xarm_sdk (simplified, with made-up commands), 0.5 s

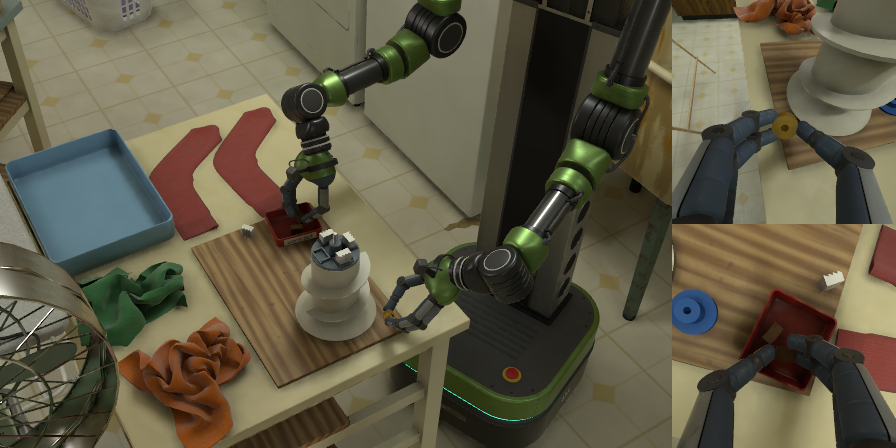R 492 -265 50, 36 -11 -93, 0 -99 11, 15, tips 0 -17 144, 12 12 145, -12 18 147. L 607 56 65, 59 -48 -64, -63 -77 0, 18, tips 0 21 144, 12 -16 146, -12 -13 145. Base. Camera 1493 620 1309, -56 -44 -70, -62 79 0
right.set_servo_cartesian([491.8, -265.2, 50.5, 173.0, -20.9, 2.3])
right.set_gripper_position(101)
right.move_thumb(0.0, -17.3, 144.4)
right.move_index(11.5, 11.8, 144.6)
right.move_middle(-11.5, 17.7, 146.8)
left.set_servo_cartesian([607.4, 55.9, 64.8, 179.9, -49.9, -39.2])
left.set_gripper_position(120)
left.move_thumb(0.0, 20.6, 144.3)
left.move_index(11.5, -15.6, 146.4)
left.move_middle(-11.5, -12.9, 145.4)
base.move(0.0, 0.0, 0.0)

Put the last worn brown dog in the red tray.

right.set_servo_cartesian([491.4, -264.9, 39.1, 173.0, -20.9, 2.4])
right.set_gripper_position(4)
right.move_thumb(0.0, -12.6, 142.6)
right.move_index(11.5, 12.0, 144.6)
right.move_middle(-11.5, 9.1, 144.0)
left.set_servo_cartesian([607.4, 56.0, 65.0, 180.0, -49.8, -39.2])
left.set_gripper_position(17)
left.move_thumb(0.0, 13.7, 142.1)
left.move_index(11.5, -9.6, 144.4)
left.move_middle(-11.5, -7.3, 143.1)
